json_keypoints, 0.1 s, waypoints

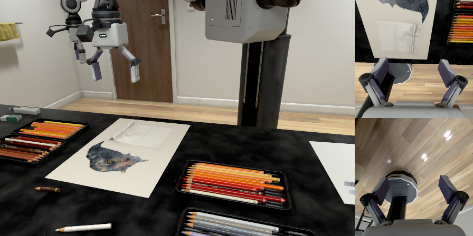R 679 -248 865, 0 0 -100, 0 -100 0, 96. L 665 244 886, 0 0 -100, 70 -72 0, 96. Camera 804 833 1036, -42 -81 -40, -88 48 -4
{"right": {"points": [679.7, -248.1, 984.6, 679.4, -190.2, 864.5, 679.4, -306.2, 864.6]}, "left": {"points": [665.2, 244.1, 1006.2, 705.3, 202.8, 886.0, 624.4, 286.0, 886.4]}}

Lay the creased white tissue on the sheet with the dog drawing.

{"done": true}
